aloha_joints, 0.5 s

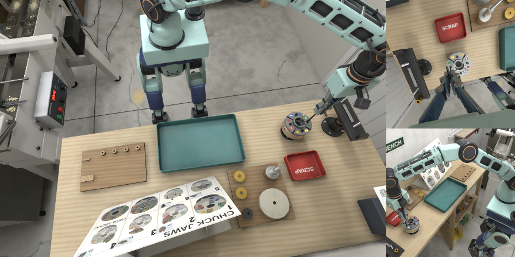R joints -41 52 16 56 -14 74 54, 460 482 178, 1 -1 -100, 2 -100 1, 4. Torso joints 414. Base. Camera 740 9 809, -41 5 -91, 16 99 -2
[-0.717, 0.911, 0.285, 0.970, -0.247, 1.295, 0.942, 0.03, 0.414, 0.000, 0.000, 0.000]

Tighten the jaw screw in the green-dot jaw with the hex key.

[-0.631, 0.940, 0.478, 0.970, -0.406, 1.318, -0.094, 0.00, 0.414, 0.000, 0.000, 0.000]
